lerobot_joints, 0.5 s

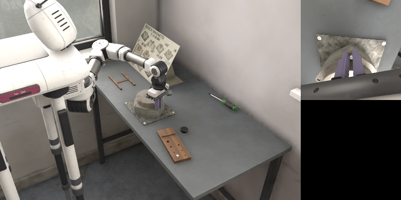R joints -53 103 82 125 75 89 1, 621 -71 72, 0 1 -100, -95 -30 0, 9. Torso joints 578. Base. Camera -118 -1211 1065, 42 70 -57, 85 -52 0
{"j1.pos": -53.4, "j2.pos": 103.0, "j3.pos": 82.4, "j4.pos": 124.6, "j5.pos": 75.2, "j6.pos": 89.1, "j7.pos": 0.7, "grip.pos": 9, "t1.pos": 578.2, "forward.pos": 0.0, "left.pos": 0.0, "turn_left.pos": 0.0}

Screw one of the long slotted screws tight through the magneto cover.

{"j1.pos": -53.3, "j2.pos": 97.4, "j3.pos": 79.3, "j4.pos": 126.0, "j5.pos": 78.0, "j6.pos": 94.2, "j7.pos": 60.2, "grip.pos": 0, "t1.pos": 578.3, "forward.pos": 0.0, "left.pos": 0.0, "turn_left.pos": 0.0}
